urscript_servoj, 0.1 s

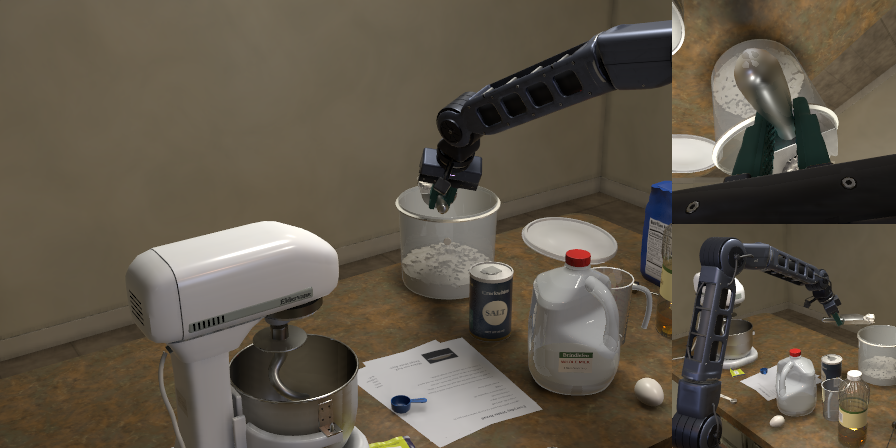R joints -25 19 -15 98 -11 37 55, 908 47 261, 48 -10 -87, 54 82 20, 17. Camera -424 1023 891, 81 -45 -38, -50 -86 -4
servoj([-0.4335, 0.3269, -0.2635, 1.7185, -0.1903, 0.6404, 0.9595])
rq_move(216)

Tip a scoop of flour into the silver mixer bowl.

servoj([-0.4234, 0.2204, -0.1788, 1.8672, -0.1648, 0.5453, 0.7799])
rq_move(255)
